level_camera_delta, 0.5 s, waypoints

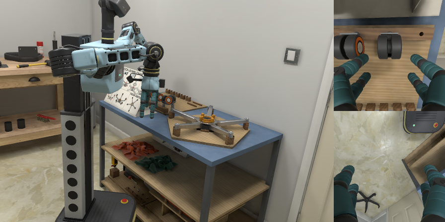R -44 338 1042, 0 100 0, 7 0 100, 112, tips 19 -66 131, 19 66 131, -19 66 131, -19 -66 131. L -117 486 2158, -1 100 0, -62 -1 79, 68, tips 19 42 131, 19 -42 131, -19 -42 131, -19 42 131. Base. Camera 1398, 2 31 95, 100 -7 0

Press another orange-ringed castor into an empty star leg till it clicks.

R500500500r500500500 L498509500500498500501t500501500i500500500m500500500r500500500 B500500500
